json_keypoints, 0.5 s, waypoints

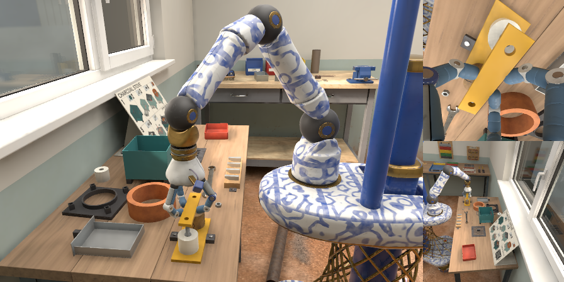R 409 275 83, 0 0 -100, 100 0 0, 32, tips 0 -29 133, 18 12 131, -18 12 131. Base. Camera 251 930 523, 13 -92 -36, -99 -13 -2
{"arm": {"points": [408.3, 275.7, 203.0, 382.6, 275.3, 82.9, 434.5, 275.4, 83.0], "thumb": [0.0, -28.6, 133.4], "index": [17.8, 12.4, 130.7], "middle": [-17.8, 12.1, 130.5]}, "base": [0.0, 0.0, 0.000]}

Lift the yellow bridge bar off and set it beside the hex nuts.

{"arm": {"points": [408.5, 275.9, 214.7, 390.1, 275.4, 94.7, 427.1, 275.5, 94.7], "thumb": [0.0, -19.8, 128.8], "index": [16.8, 5.4, 128.7], "middle": [-16.4, 6.4, 128.5]}, "base": [0.0, 0.2, 0.000]}
